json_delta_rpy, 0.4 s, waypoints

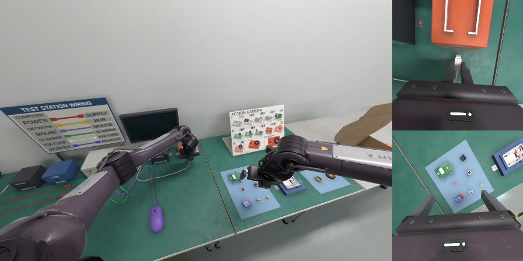R 497 -170 178, 34 0 -94, 0 -100 0, 110. L 646 180 53, 30 15 -94, 46 -89 0, 15. Base. Camera 141 18 708, 76 17 -63, 22 -98 0

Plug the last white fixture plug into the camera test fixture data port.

{"right": {"position": {"x": -0.1, "y": 0.3, "z": 0.1}}, "left": {"position": {"x": 1.5, "y": 1.4, "z": -1.0}, "rotation": {"roll": -0.1, "pitch": -0.2, "yaw": -0.2}, "grip": 0.00}, "base": {"forward": 0.1, "left": 0.0, "turn_left": 0.0}}
